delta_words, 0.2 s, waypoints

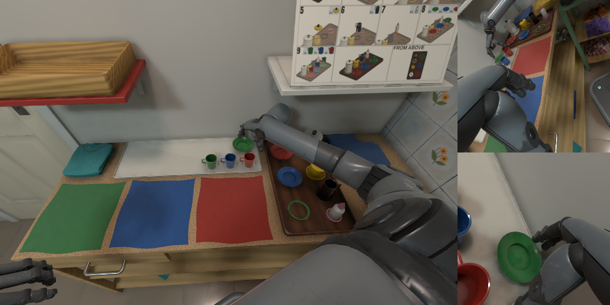R 95 600 606, 6 100 5, -64 0 77, 96, tips 17 -13 122, 29 106 123, 6 107 125, -13 40 66. L -370 422 21, 0 100 0, -79 0 -61, 96, tips 17 13 122, 29 -106 123, 6 -107 125, -18 -107 121. Base. Head -28 48. Camera 660, 0 74 67, 100 0 0

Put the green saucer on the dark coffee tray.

R left 15 down 2 away 5 ccw 8 tipright 1 close 1t500500500i500499500m500500500r500500500 L right 0t500500500 B500500500 E501500
